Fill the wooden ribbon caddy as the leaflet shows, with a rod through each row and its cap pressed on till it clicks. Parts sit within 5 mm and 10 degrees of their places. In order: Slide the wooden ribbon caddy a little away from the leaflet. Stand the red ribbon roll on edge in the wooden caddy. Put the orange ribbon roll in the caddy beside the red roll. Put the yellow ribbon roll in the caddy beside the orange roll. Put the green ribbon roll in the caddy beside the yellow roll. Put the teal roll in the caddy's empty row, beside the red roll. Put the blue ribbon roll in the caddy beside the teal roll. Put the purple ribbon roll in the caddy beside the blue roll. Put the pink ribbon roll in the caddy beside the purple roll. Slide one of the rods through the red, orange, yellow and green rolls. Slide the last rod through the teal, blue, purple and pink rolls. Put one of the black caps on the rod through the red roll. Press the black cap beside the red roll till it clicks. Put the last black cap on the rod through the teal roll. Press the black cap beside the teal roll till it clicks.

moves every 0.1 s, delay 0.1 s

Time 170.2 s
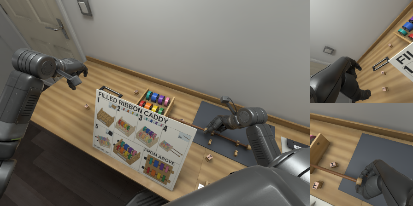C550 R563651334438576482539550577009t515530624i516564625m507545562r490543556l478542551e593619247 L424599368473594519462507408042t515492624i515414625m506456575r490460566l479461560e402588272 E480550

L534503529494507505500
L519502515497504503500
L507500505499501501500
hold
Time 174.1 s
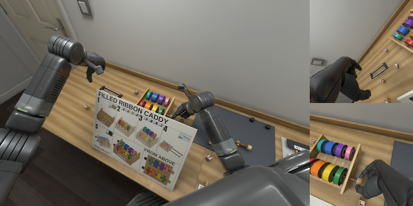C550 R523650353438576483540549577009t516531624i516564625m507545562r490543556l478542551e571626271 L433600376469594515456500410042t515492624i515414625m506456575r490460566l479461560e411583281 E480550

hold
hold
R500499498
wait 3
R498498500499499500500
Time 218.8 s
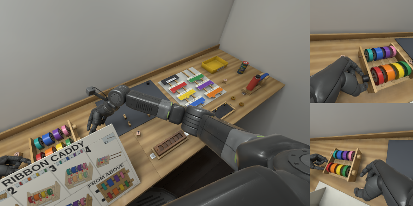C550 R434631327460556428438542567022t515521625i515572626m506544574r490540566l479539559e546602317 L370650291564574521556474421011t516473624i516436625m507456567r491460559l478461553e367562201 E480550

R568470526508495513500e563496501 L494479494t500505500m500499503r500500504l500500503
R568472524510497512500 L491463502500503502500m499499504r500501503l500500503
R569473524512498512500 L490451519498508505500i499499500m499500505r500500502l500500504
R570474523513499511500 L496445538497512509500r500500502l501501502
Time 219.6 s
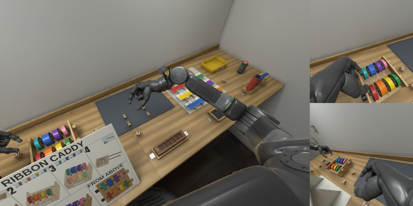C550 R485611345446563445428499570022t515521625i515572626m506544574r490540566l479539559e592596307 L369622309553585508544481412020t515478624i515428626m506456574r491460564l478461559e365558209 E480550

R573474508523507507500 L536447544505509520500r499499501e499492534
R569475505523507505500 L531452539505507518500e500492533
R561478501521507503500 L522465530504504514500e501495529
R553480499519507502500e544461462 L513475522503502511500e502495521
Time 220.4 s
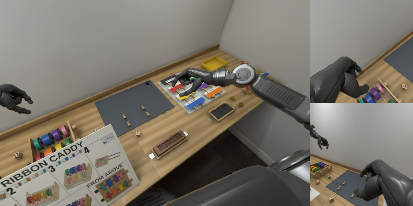C550 R527596350435575491442457569022t515521625i515572626m506544574r490540566l479539559e624576279 L382599330524597509535500406020t515478624i515428626m506457574r490460566l479461559e365555225 E480550

R548480493518508494500
R556478492520510491500
R561475491522511487500
R558476493521511485500
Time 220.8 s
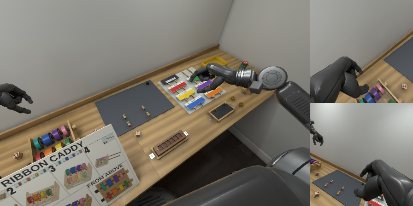C550 R548587349444580521444444562022t515521625i515572626m506544574r490540566l479539559e623587260 L382599330525596509535500406020t515478624i515428626m506457574r490460566l479461559e365555225 E480550

R548480496517510485500
R531487499511507489500
R516494501505504494500
hold
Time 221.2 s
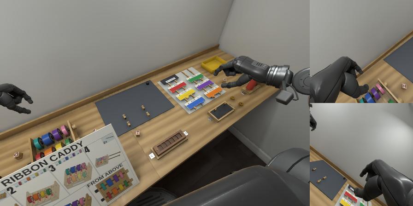C550 R562581348458582540442442557022t515521625i515572626m506544574r490540566l479539559e622590253 L382599330525596510535500406020t515478624i515428626m506457574r490460566l479461559e364555225 E480550

hold
L500500500
hold
hold
R498500500 L499501500
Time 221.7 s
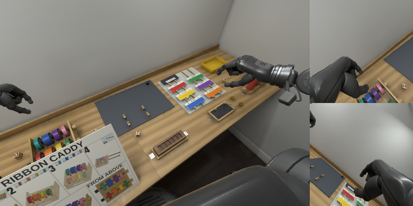C550 R562581348459582540442443558022t515521625i515572626m506544574r490540566l479539559e622590252 L382599330525596510535500406020t515478624i515428626m506457574r490460566l479461559e365555225 E480550

hold
R498500501
hold
hold
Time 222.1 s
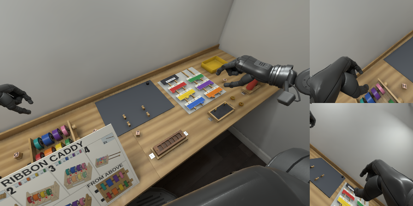C550 R562582349459582540442443558022t515521625i515572626m506544574r490540566l479539559e622590253 L382600330525596509535500406020t515478624i515428626m506457574r490460566l479461559e365555225 E480550

hold
B500499499
B501497492
B504493479
B506488464
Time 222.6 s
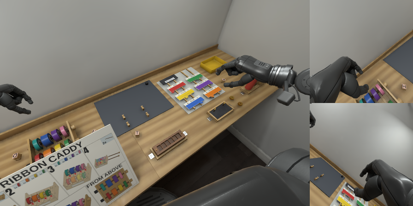C550 R562581349459582540442443558022t515521625i515572626m506544574r490540566l479539559e622590253 L382600330525596510535500406020t515478624i515428626m506457574r490460566l479461559e365555225 E480550

B508482451
R502501503 B509478441
L502499502 B511475432
B512473426
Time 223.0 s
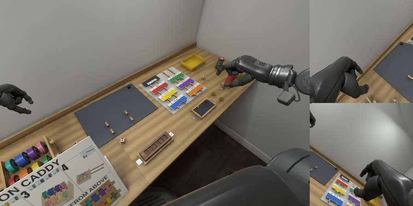C550 R562582349459582540442443558022t515521625i515572626m506544574r490540566l479539559e622590252 L382600330525596509535500406020t515478624i515428626m506457574r490460566l479461559e365555225 E480550

B512472422
B512472422
B511473424
B511474429
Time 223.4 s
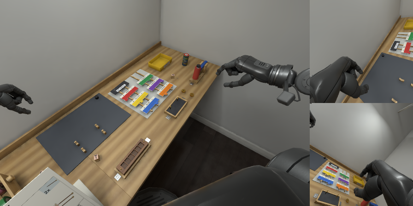C550 R562582348459582540442443558022t515521625i515572626m506544574r490540566l479539559e622590252 L382600330525596509535500406020t515478624i515428626m506457574r490460566l479461559e365555224 E480550

B510477437
B508481447
B506486459
B504491474
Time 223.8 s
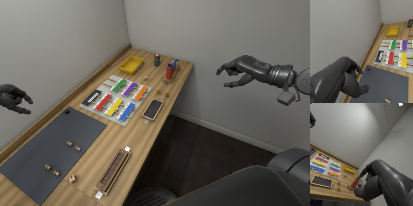C550 R562582348459582540442443558022t515521625i515572626m506544574r490540566l479539559e621590252 L382600330524597509535500406020t515478624i515428626m506457574r490460566l479461559e364555224 E480550

B502496488
hold
hold
hold
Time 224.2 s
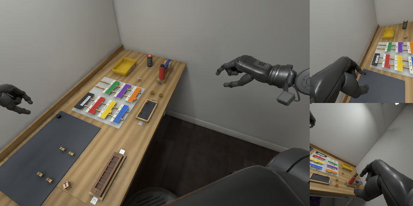C550 R562581349459582540442443558022t515521625i515572626m506544574r490540566l479539559e622590253 L382600330525596509535500406020t515478624i515428626m506457574r490460566l479461559e365555225 E480550

hold
hold
E502500
E515500
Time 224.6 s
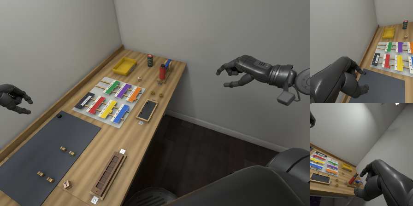C550 R562582348459582540442443558022t515521625i515572626m506544574r490540566l479539559e622590252 L382600330525596509535500406020t515478624i515428626m506457574r490460566l479461559e364555225 E480550

E542500
E577500
E609500
E631500
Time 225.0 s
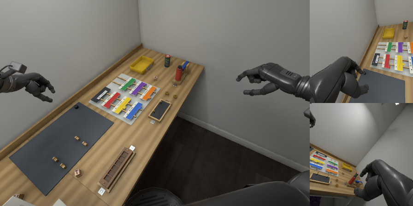C550 R589581330470582549458443570022t515521625i515572626m506544574r490540566l479539559e624590222 L410600356526596503511500401020t515478624i515428626m506457574r490460566l479461559e367555258 E494550

E637500
E629500
E604500
E568500
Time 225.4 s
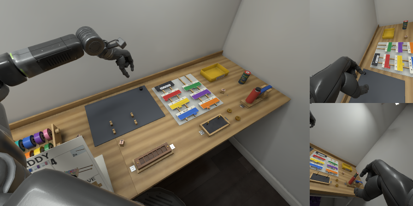C550 R629582264502582557503443582022t515521625i515572626m506544574r490540566l479539559e599590155 L494600384524596488455500411020t515478624i515428626m506457574r490460566l479461559e405555326 E527550

hold
hold
hold
hold
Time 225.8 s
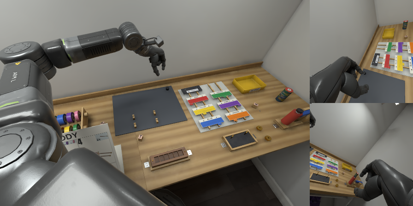C550 R632582254507582557510443581022t515521625i515572626m506544574r490540566l479539559e593590148 L506600384523596486448500415020t515478624i515428626m506457574r490460566l479461559e413555334 E532550

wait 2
L504509507504502504500
L508521514509504509500
L515536523515507516500
L520544529521510521500
